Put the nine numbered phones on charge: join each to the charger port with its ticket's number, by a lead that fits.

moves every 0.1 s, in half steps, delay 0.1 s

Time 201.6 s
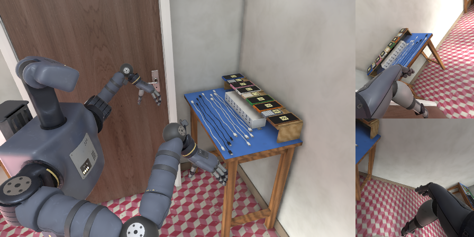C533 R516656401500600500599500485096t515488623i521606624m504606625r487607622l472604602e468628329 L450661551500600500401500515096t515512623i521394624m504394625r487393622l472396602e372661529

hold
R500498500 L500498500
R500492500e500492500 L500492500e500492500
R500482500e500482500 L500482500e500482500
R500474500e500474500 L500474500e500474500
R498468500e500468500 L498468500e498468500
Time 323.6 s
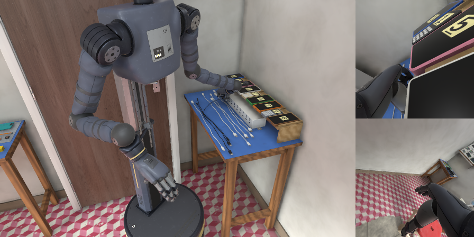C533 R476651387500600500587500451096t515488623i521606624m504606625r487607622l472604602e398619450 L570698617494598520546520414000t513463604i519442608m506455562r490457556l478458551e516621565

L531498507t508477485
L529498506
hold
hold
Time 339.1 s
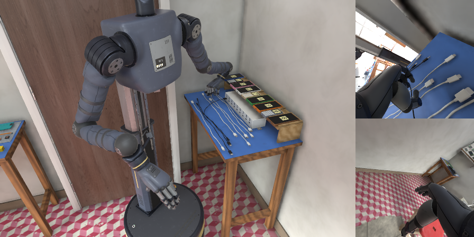C533 R476661387500600500587500451096t515488623i521606624m504606625r487607622l472604602e398629449 L552693622501598479596505526011t517472607i518435608m506456574r490460566l479461560e531620579

hold
hold
hold
hold
L496518501511508505500t500496500i500505500
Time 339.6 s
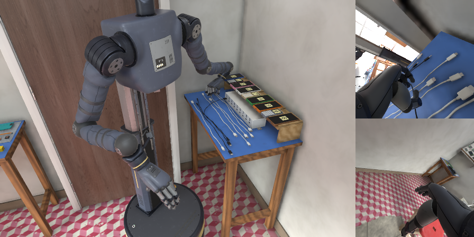C533 R476661387500600500587500451096t515488623i521606624m504606625r487607622l472604602e398629449 L552692621501598479596505526011t517472607i518435608m506456574r490460566l479461560e531620578

L491536502523514507500
L490546500527516508500i500505500
L493542503525516508500t500498500i500505500
L496536501516510503500t500498500
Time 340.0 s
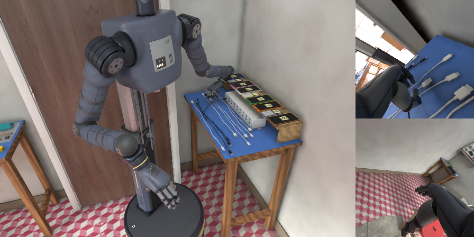C533 R476661387500600500587500451096t515488623i521606624m504606625r487607622l472604602e398629449 L550700622494600494598507518005t517468607i518440608m506456574r490460566l479461560e529624574

L498526500t500498500i500502500
L498514500t500497499
Lt501500499i501503498
L496504499500500502500t501496498i501507496m500500498r500500498l500499498
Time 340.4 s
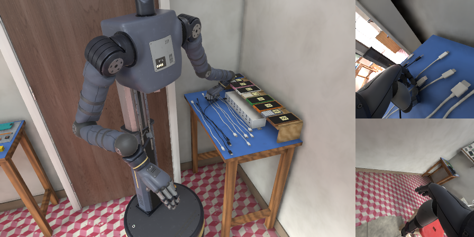C533 R476661387500600500587500451096t515488623i521606624m504606625r487607622l472604602e398629449 L550704622494600499599506515000t517465606i518443608m506456574r490460566l479461560e530624573

Lt501500500i500502499m499500500r500500501l500499500
Lt501495499i501504499m500500499r500500499l500500499
Lt500500502i499496502m500500501r500500501l500501501
Lt500508503i499489502m500500501
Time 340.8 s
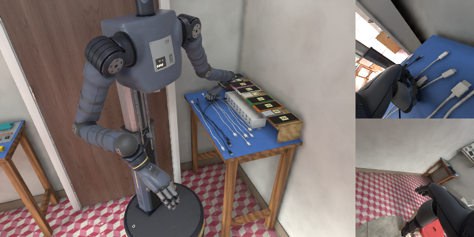C533 R476661387500600500587500451096t515488623i521606624m504606625r487607622l472604602e398629449 L550704622493600499599507515000t518462604i519447606m506456573r490460565l479461559e530624573

Lt499511503i498489501l500500501
L500502500t499511503
Lt499509503
Lt500508503
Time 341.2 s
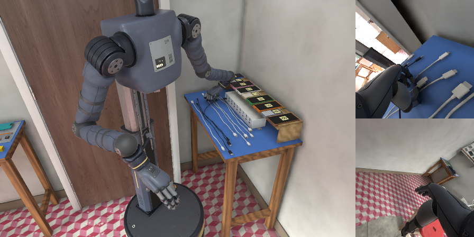C533 R476661387500600500587500451096t515488623i521606624m504606625r487607622l472604602e398629449 L549704622493600499599507515008t517469605i518436607m506456574r490460566l479461560e530624573

hold
L502504502
L500506510t500505503
L498506516t500504503
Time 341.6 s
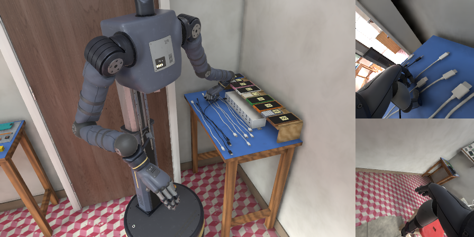C533 R476661387500600500587500451096t515488623i521606624m504606625r487607622l472604602e398629449 L549704622493600499599507515011t517472606i518436607m506456574r490460566l479461560e530624573

L498506520
L498508520t502503503
Lt503503503
Lt504502503
